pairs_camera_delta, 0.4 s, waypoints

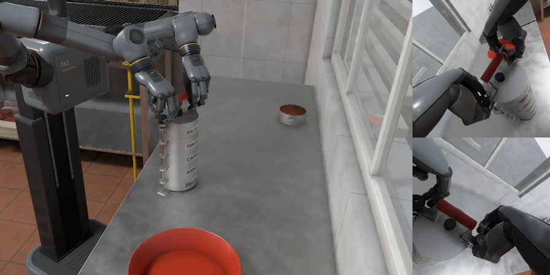R -123 -61 1149, -4 88 47, 77 33 -54, 27, tips 17 25 123, 26 69 124, 6 69 124, -14 43 56. L -41 -117 1258, -3 88 48, -47 -43 77, 27, tips 17 -25 123, 26 -69 124, 6 -69 125, -13 -41 56. Base. Camera 764, 3 -88 -47

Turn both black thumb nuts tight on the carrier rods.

R: position x=-2 y=+1 z=+0 rotation rx=+2.0 ry=-36.4 rz=-20.1 grip=+4 thumb thumb_x=+0 thumb_y=-2 thumb_z=+0 index index_x=+0 index_y=+2 index_z=+0 middle middle_x=+0 middle_y=+2 middle_z=+0 ring ring_x=+0 ring_y=-1 ring_z=+5 | L: position x=+0 y=+1 z=-1 rotation rx=+1.7 ry=-37.4 rz=-20.4 grip=+5 thumb thumb_x=+0 thumb_y=+3 thumb_z=+0 index index_x=+0 index_y=-2 index_z=+0 middle middle_x=+0 middle_y=-2 middle_z=+0 ring ring_x=+0 ring_y=+1 ring_z=+7 | base forward=+0 left=+0 turn_left=+0.0
